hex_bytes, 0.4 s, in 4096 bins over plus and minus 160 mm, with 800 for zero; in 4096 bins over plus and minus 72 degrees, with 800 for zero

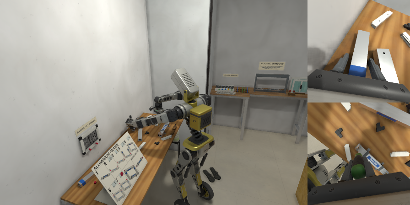R 1 865 1617, 0 100 0, -57 0 82, 28. L -285 1043 1798, 13 71 69, 98 0 -18, 59. Base. Camera 1061, -2 39 92, 100 6 0

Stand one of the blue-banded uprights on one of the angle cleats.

800800800800800800FFD8187FE7E5800800800BDB800800800
